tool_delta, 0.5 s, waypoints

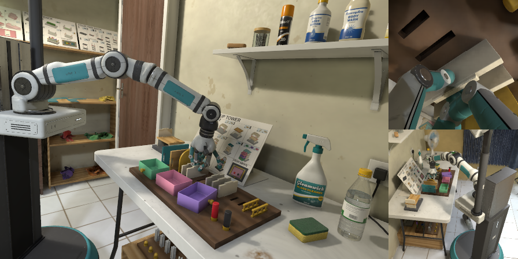R 53 352 919, -11 98 14, -60 -17 78, 6, tips 0 -11 146, -20 7 93, 7 9 148, -7 9 148, -98 -32 140. Base. Camera 1153, 2 20 98, 100 -10 0

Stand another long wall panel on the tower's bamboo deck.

R479556387509490543494t500507496i500500501m497496498r503496497l500500500 B500500500
